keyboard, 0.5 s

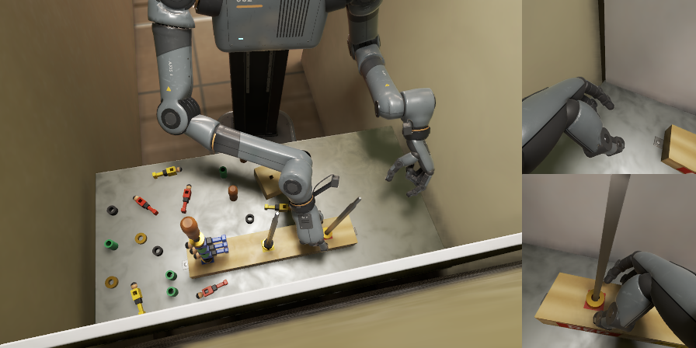R 205 875 212, 40 91 8, 1 9 -100, 33, tips 17 12 123, 27 79 124, 6 44 69, -13 42 61. L 422 798 334, -39 82 -42, -83 -12 54, 32, tips 17 -13 123, 27 -80 125, 6 -44 75, -13 -40 66. Camera 949, 4 91 41, 100 -4 0

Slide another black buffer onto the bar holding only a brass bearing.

R> a94 r11 w43 e9 l6 x1 thumb 0 2 1 index 0 -1 1 middle 0 -1 3 ring 0 -2 4 L> x1
